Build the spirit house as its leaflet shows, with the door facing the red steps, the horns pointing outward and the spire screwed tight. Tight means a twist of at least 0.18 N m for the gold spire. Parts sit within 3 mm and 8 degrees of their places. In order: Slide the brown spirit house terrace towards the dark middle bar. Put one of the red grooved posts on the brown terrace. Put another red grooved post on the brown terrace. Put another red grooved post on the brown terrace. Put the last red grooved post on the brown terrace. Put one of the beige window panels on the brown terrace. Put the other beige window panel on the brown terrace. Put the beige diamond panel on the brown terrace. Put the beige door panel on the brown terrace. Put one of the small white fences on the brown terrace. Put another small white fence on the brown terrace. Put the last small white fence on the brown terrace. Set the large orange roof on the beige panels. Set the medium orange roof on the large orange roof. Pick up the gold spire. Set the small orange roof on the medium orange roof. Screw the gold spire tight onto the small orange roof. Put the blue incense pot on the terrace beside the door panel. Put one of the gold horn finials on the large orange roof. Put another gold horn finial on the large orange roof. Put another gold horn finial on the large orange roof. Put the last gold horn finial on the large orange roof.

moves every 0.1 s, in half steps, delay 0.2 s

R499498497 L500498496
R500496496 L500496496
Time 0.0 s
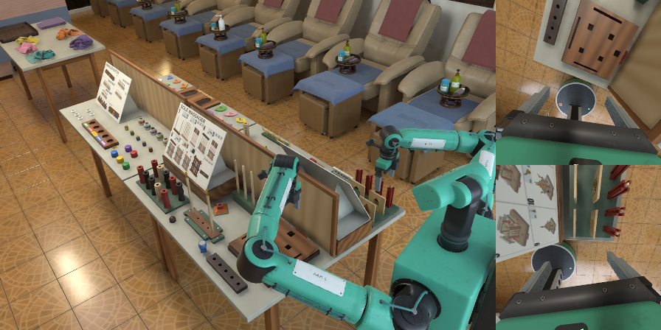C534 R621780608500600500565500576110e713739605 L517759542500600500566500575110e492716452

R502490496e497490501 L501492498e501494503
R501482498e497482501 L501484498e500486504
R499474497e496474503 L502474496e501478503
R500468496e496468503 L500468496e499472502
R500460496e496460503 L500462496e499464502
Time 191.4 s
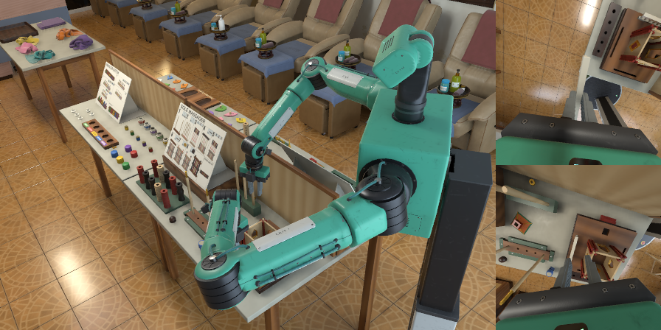C534 R495769599499600499595501469026e560666643 L471764506500600500573500568011e473685412

R570414537501444497500 L506572577500506500500e490542592
R569414535499444498500 L506572577500506500500
R569414535499444498500 L506572577501506502500
R569414535501444497500 L506572577501506502500
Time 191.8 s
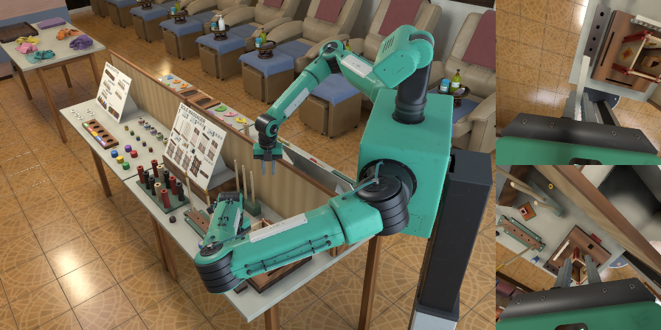C534 R507753606499600499600501504026e578656652 L471778520501600499575500566011e470695431

R569414535502444499500e591472518 L505572575503506501500
R569414533502444499500e594478515 L505574575503504501500
R569414533501444497500e594486511 L505574573501504502500
R567414534501444497500e593494507 L503574569501506502500
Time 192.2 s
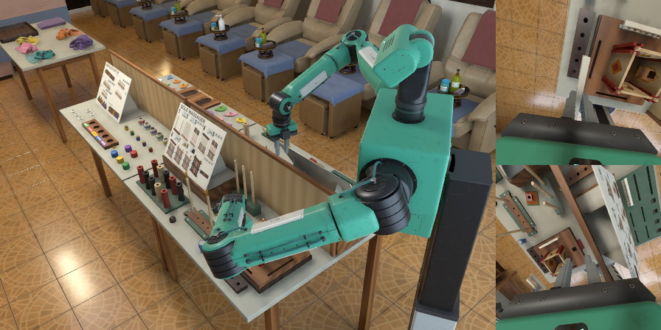C534 R523733615499600499588501548026e600650657 L473796540500600500578500563011e474705450

R562418532501448497500 L502574559
R550436524499458498500 L502562538
R535456514499472498500 L499546515
R519476505501486497500 L496524501502502499500
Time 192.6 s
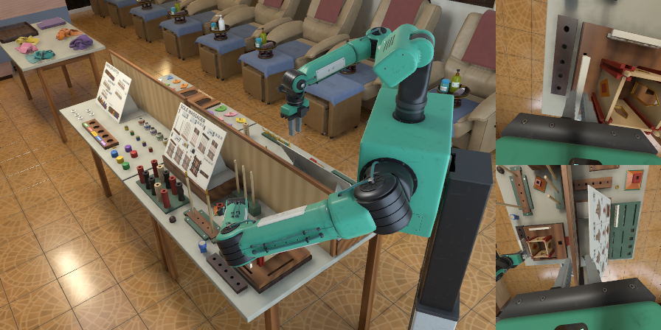C534 R534719621499600499569501573026e619651658 L474809551500600499579500561011e481714466

L499508496
hold
R501498497500500500500
hold
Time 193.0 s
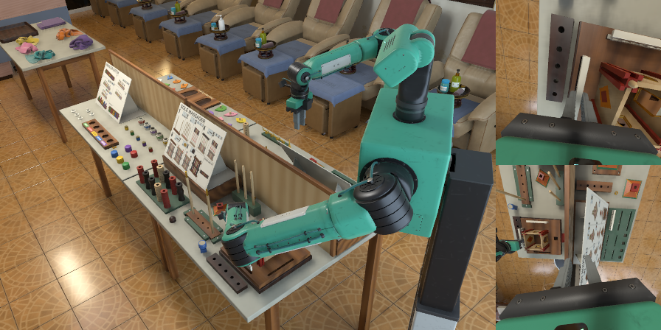C534 R536716622500600499564500577026e621651658 L473813551500600500580499560011e482716467

L502498493
L502500489499498503500
L500508489
L500516496500500500500e504504511
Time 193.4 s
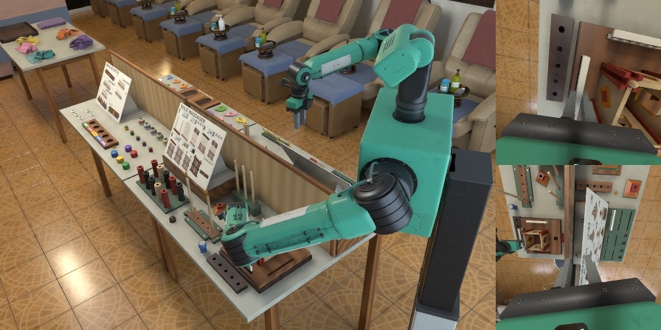C534 R536716622500600499564501577026e622651658 L473813550500600500580500560011e482716466

L501520497
L501518497
L501520497
L501518497
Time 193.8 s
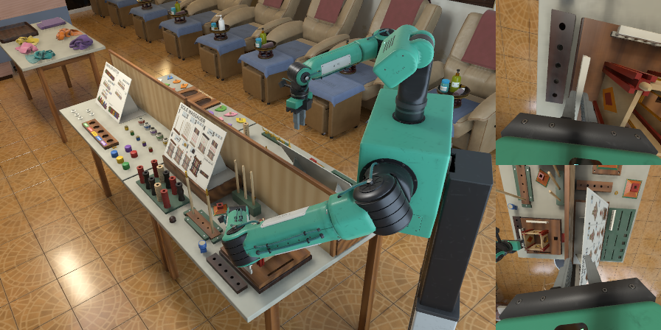C534 R536716622500600499564500577026e622652658 L473817550500600500580500560011e483718468

L501510497
hold
hold
L502500495500500500515
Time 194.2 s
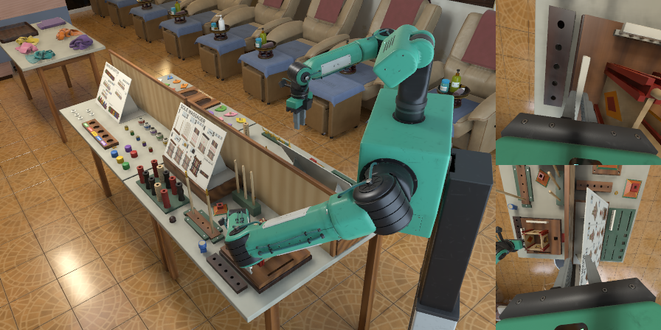C534 R536716622500600499564500577026e622652658 L473820550500600500580500560011e484719469

hold
L501498497
hold
L502486499
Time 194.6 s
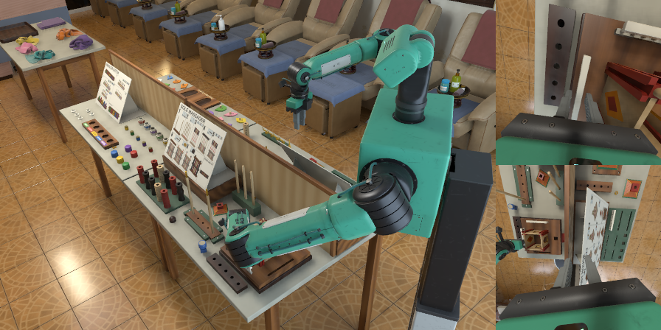C534 R536716622500600499564500577026e622652658 L473820550500600499580500560026e484719468

L501464497
L499436496
L500412496e469454482
L501398487e466446473
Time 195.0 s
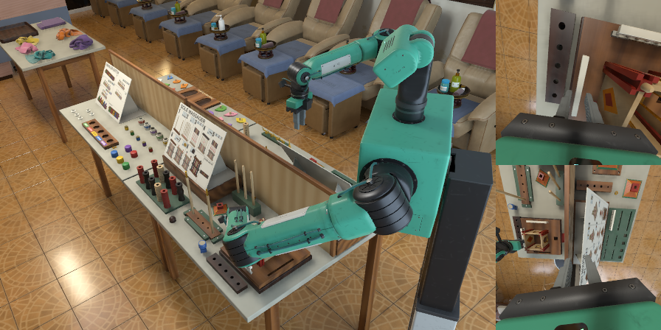C534 R536716622500600499564500577026e622652658 L473813550500600500580500560026e481716466

L500398472500498500500e465444460
L498406451500496500500
L497416432500494500500
L497424420500494500500
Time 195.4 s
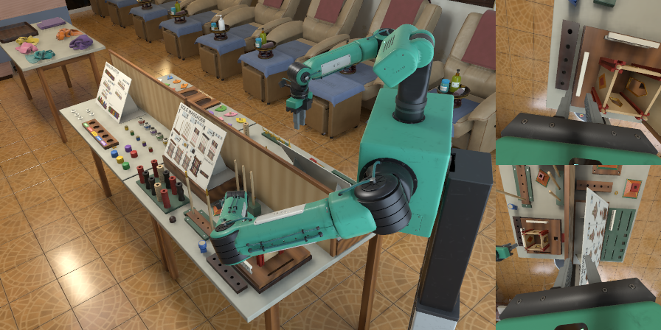C534 R536716622500600499564500577026e622652658 L473790543499600500579501562026e474704456

L497428415499494498500
L497430415499494498500
L497430415499494498500e493456415
L497430413499494498500e497452415
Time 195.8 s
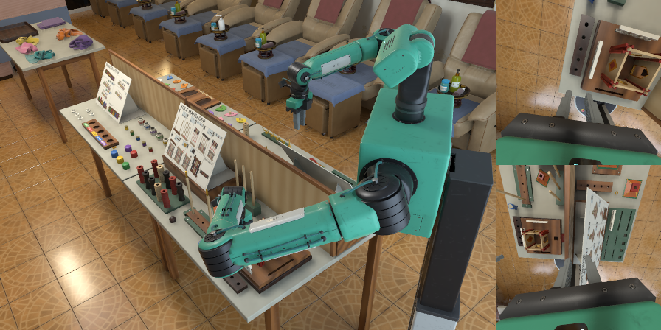C534 R536716622500600499564500577026e622652658 L472775526499600500576500565026e470696437

L497430413499494498500e504456415
L497432413500494500500e510460415
L497430413500494500500e514456415
L497430413499494498500
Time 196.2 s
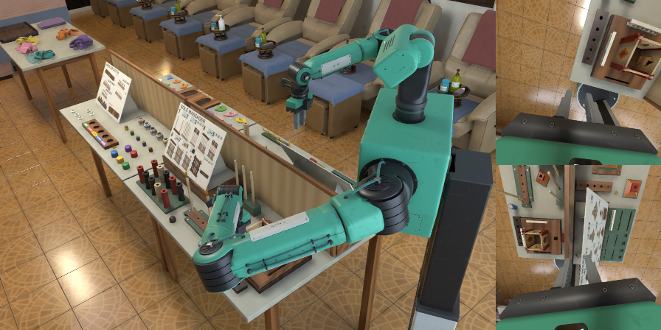C534 R536716622500600499564500577026e622652658 L471762510499600500573500568026e471686418

L497430413499494498500
L497430415500494500500
L497430415500494500500
L495432416497494499500
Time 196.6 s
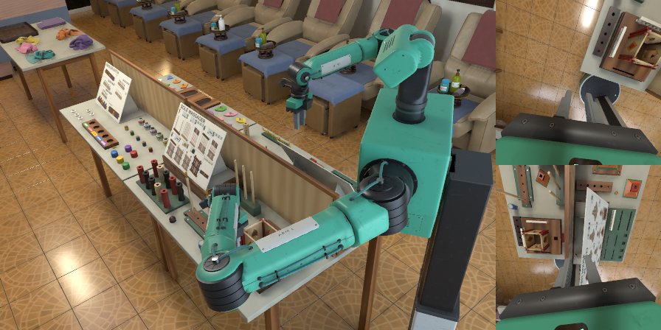C534 R536716622500600499564500577026e622652658 L470747492499600501570500571026e477677399

L495430416497494499500
L497430415500494500500
L497430415500494500500
L498432417499494498500
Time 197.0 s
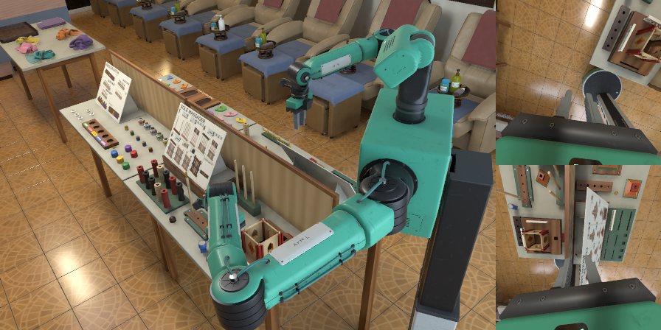C534 R536716622500600499564500577026e622652658 L469732475499600501567500574026e487671382

L497432420499494498500
L497442431
L499458449500498500500
L499474470498498501500
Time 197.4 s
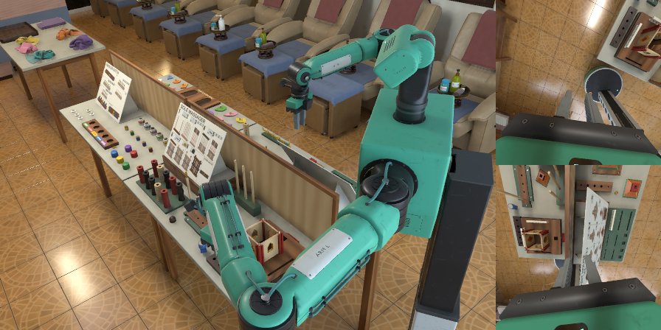C534 R536716622500600499564500577026e622652658 L468717457500600501564499577026e499667369

L501488487
hold
hold
hold
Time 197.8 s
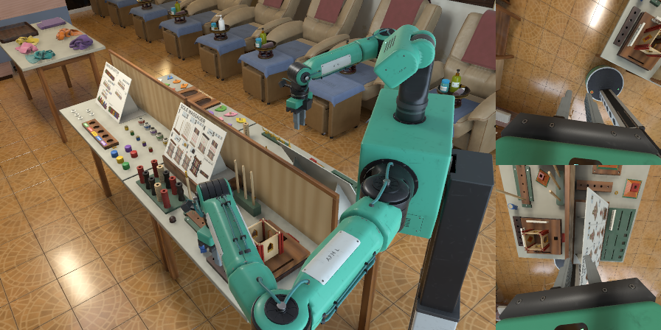C534 R536716622500600499564500577026e622652658 L468715454500600500564500577026e502666367

R504502499 L502502499
R504512499e496508500 L502512499e497506503
R502528499e496524500 L502528499e499522503
R502540499e496540500 L502542499e499540503
